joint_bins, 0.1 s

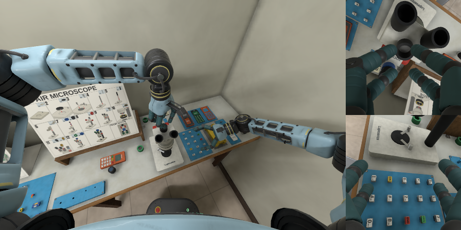R joints 71 59 -107 89 -26 51 139, 426 -146 908, -10 86 -50, 91 28 30, 88, tips 19 -52 131, 19 52 131, -19 51 132, -19 -51 131. L joints 111 25 -100 107 -73 84 -141, 406 35 1097, 2 0 -100, -76 65 -1, 16, tips 19 17 131, 19 -16 131, -19 -16 131, -19 16 131. Torso joints 764. Base. Head 0 50. Camera 131 -2 1460, 64 0 -77, 0 -100 0

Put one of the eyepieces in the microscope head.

137 131 126 124 108 135 120 203 128 128 128 128 128 128 128 128 128 128 128 128 128 128 128 128 128 128 128 39 128 128 128 128 128 128 128 128 128 128 128 128 128 128 128 128 128 128
